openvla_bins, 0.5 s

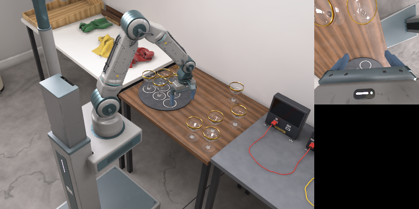R 131 -24 1659, -3 76 65, -89 27 -36, 110. Base. Camera 1220, 3 -76 -65

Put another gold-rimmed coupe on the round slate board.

165 179 76 126 165 159 254 128 128 128
